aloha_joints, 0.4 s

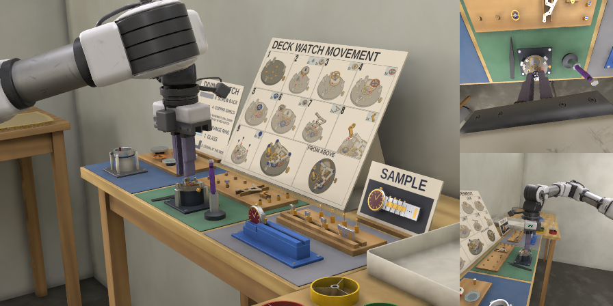R joints 33 106 -93 115 -77 81 55, 646 183 915, 1 0 -100, 42 -91 0, 12. Torso joints 610. Base. Camera 369 -1132 1281, 26 93 -25, 96 -28 -5
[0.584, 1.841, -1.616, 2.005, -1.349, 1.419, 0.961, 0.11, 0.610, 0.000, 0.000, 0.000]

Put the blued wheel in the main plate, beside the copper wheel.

[0.607, 1.840, -1.618, 2.039, -1.352, 1.412, 0.971, 0.06, 0.610, 0.000, 0.000, 0.000]
